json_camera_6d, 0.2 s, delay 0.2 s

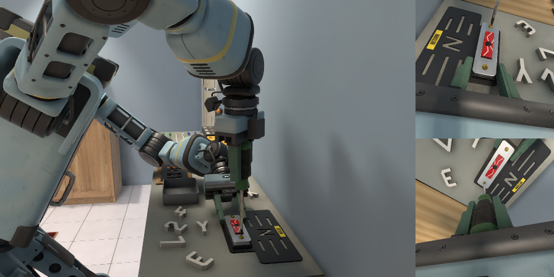R 66 69 679, 2 97 23, 59 -20 78, 29. L 59 188 808, 12 67 -73, -99 5 -12, 42. Base. Camera 381, -1 -98 -22
{"right": {"position": [0.066, 0.069, 0.679], "rotation": [-0.804, -0.116, 0.583, 0.594, -0.198, 0.780], "gripper": 0.029}, "left": {"position": [0.059, 0.188, 0.808], "rotation": [0.041, -0.739, -0.673, -0.992, 0.050, -0.115], "gripper": 0.042}, "base": [0.000, 0.000, 0.000]}

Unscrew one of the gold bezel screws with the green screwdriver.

{"right": {"position": [0.069, 0.071, 0.680], "rotation": [-0.192, -0.219, 0.957, 0.981, -0.070, 0.180], "gripper": 0.000}, "left": {"position": [0.059, 0.188, 0.808], "rotation": [0.044, -0.737, -0.675, -0.992, 0.048, -0.116], "gripper": 0.030}, "base": [0.000, 0.000, 0.000]}
